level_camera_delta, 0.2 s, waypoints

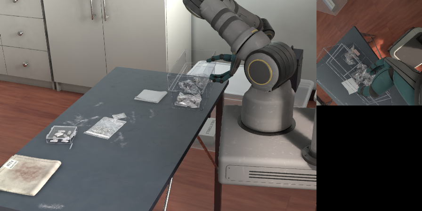R 157 650 1572, -94 22 26, 21 98 -4, 44, tips 12 11 104, 18 67 105, 4 69 106. Base. Camera 754, -1 45 90, 100 3 0

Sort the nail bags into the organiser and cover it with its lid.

R498496498502498497485t503531492i500478495m500485497 B500500500
